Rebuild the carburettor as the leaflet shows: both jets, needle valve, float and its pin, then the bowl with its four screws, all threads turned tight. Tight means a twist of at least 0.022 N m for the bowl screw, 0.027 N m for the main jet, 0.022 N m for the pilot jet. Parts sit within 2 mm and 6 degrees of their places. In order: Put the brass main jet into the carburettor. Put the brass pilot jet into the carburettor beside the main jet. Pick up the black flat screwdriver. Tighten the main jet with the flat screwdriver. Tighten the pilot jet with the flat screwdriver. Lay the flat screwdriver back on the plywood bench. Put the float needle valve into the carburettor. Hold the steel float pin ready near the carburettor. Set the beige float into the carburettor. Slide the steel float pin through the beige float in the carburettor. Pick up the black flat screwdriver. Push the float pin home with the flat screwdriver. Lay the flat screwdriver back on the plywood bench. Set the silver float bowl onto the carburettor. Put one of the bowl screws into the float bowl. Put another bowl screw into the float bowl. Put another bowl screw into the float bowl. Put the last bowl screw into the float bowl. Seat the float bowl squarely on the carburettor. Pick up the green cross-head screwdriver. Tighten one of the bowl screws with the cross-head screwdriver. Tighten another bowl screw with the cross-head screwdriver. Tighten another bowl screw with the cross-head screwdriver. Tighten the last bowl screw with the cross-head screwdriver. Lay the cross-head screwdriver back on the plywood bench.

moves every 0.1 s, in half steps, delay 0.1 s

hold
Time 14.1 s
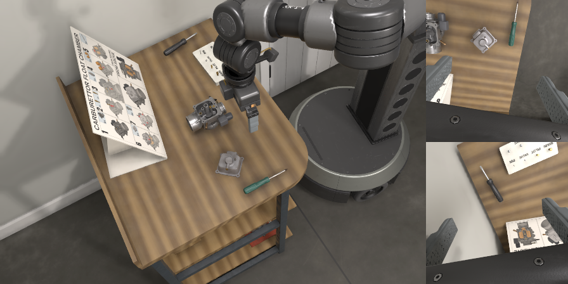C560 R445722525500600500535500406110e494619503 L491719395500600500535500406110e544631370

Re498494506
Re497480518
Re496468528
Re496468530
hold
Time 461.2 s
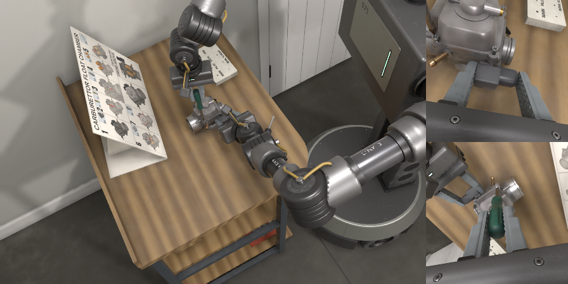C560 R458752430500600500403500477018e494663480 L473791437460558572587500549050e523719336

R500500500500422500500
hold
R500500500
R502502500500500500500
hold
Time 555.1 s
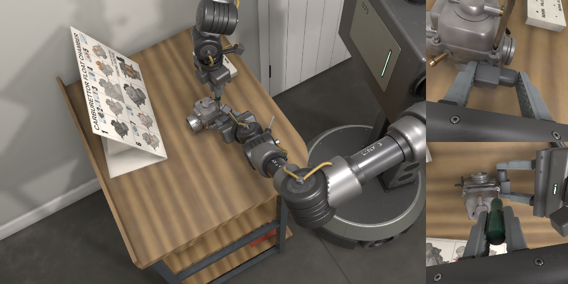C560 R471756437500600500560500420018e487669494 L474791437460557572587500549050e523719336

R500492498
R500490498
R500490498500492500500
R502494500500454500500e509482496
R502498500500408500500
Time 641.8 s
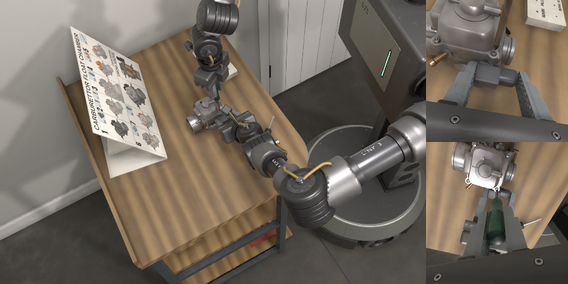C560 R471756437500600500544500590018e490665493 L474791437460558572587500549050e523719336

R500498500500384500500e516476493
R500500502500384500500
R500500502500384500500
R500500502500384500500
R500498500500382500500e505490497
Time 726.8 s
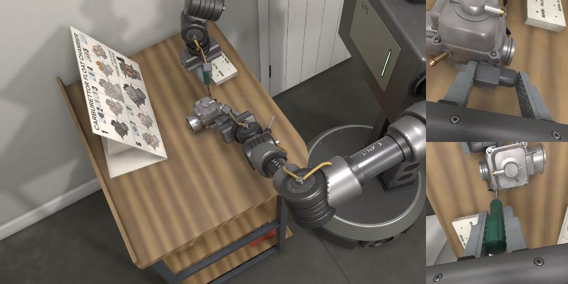C560 R462758453500600500414500450018e489664505 L474791437460557572587500549050e523719336

R502504500
R502506500
R502508500
R500506500
hold
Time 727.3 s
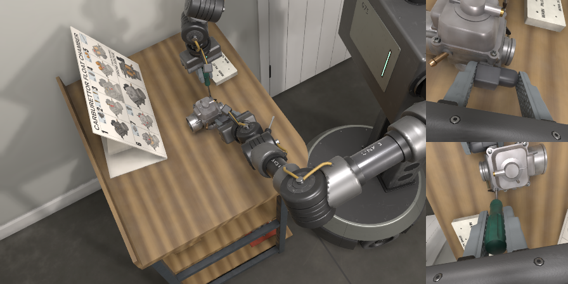C560 R463759453500600500414500449018e489665504 L474791437460557572587500549050e523719336

hold
R500498502
R500494502
R500492502
hold
R500498500
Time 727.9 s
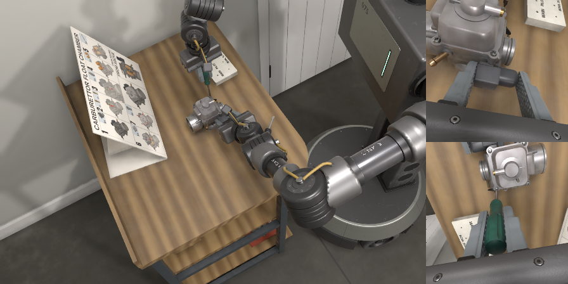C560 R462758453500600500414500449018e489664505 L474791437460557572587500549050e523719336

hold
R500502500
R500504500
R500506500
R500508500
hold
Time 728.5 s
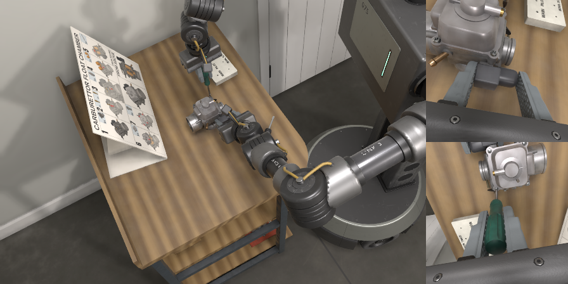C560 R462759453500600500414500449018e489665505 L474791437460557572587500549050e523719336

R500504500
hold
hold
R504502501500548500500
R506504501500596500500
R506504499500624500500
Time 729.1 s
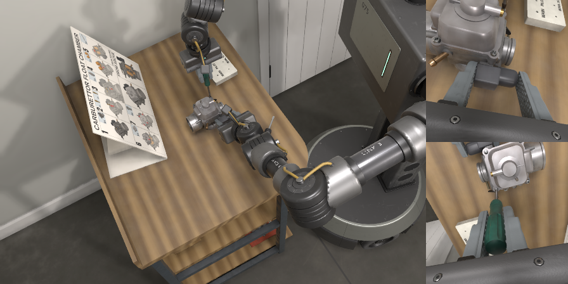C560 R463760453500600500403500476018e488667505 L474791437460557572587500549050e523719336

R506504499500626500500
R507504497500628500500
R505504497498628500500
R505504497498630498500e495512503
R503504496498630498500e498504500
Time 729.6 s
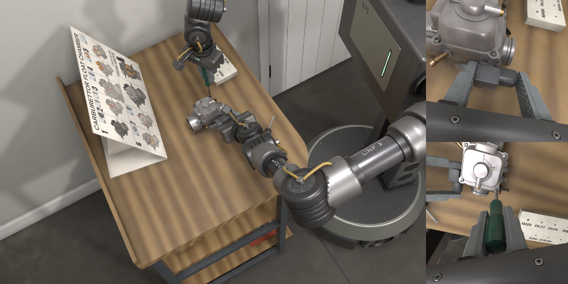C560 R464760453500600500432500574018e485672507 L474791437460557572587500549050e523719336

R503504494500626500500
R503504494500626500500e499502496
R501504494500628500500
R499504494498628500500e501496494
R499504494498628500500
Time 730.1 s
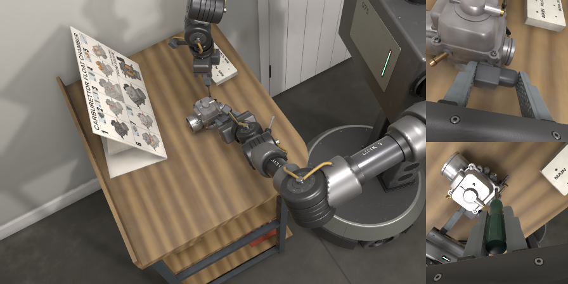C560 R464760451500600500532500595018e485672506 L474791437460557572587500549050e523719336

R497504495498628500500e499504496
R497504495500628498500e501500494
R494504497498628498500
R494504497500628500500e501500496
R494504499500630500500e498504498
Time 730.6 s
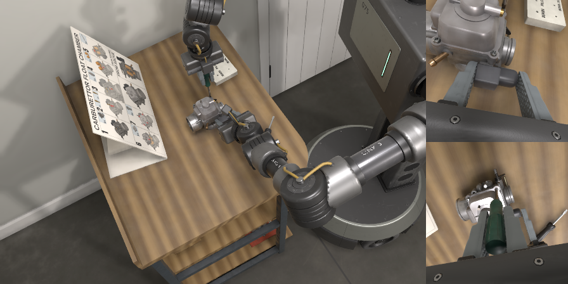C560 R463760451500600500596500528018e485672505 L474791437460557572587500549050e523719336

R496504499500628500500e501498496
R496504501498628500500e498504502
R495504503498626500500
R495504503498620500500e499504506
R498504502498580498500
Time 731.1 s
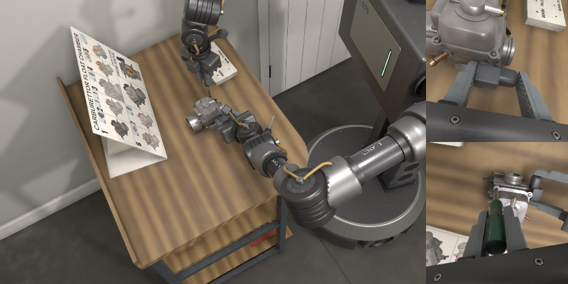C560 R462760451499600500571501430018e485673505 L474791437460557572587500549050e523719336

R500504500500536498500
R500504500500508500500
R500502500
R500498500
R500492500
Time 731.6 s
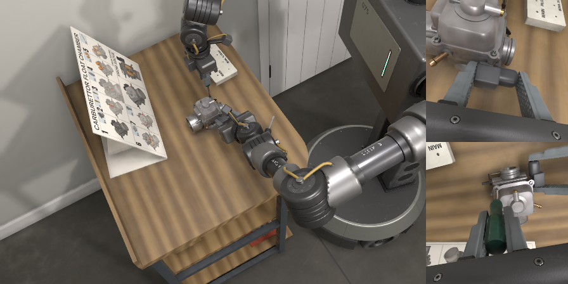C560 R462760451500600500551500414018e485672505 L474791437460557572587500549050e523719336

R500488500
R500490498500492500500e504488499
R502496498500452500500e507482493
R503498496500408500500
R505498497500380500500
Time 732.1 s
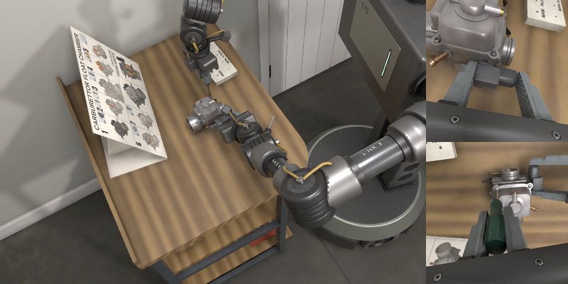C560 R462758451500600500573500432018e487669504 L474791437460557572587500549050e523719336

R505498497500374500500
R506500499500374500500
R506500501500374500500
R506500501500374500500
R506498503500374500500
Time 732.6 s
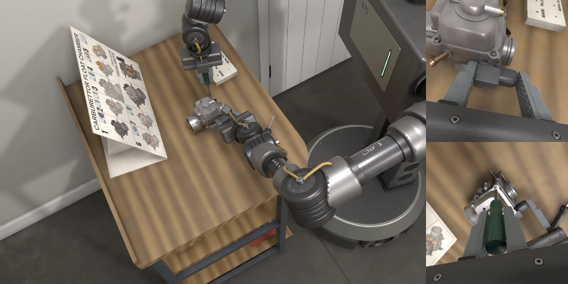C560 R463758451500600500598500521018e488666503 L474791437460557572587500549050e523719336

R504498503500374500500
R503500505500374500500e506490501
R503500505500372500500e499502508
R501500504498372500500
R501500506500374500500e499500508
